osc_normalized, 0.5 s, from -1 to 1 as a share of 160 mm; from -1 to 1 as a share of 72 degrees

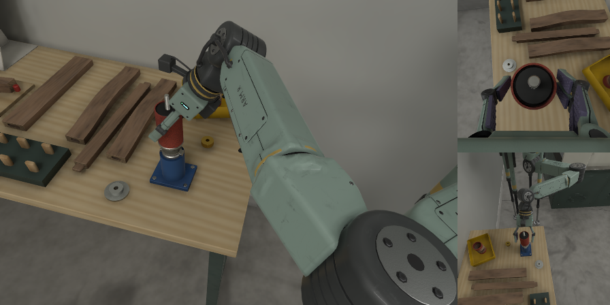R 742 -270 184, 50 -26 -82, -46 -89 0, 82. Base. Camera 691 218 625, -12 -66 -74, -99 10 8

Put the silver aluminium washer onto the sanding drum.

[-0.078, 0.041, 0.175, 0.000, 0.000, 0.000, -0.37, 0.000, 0.000, 0.000]
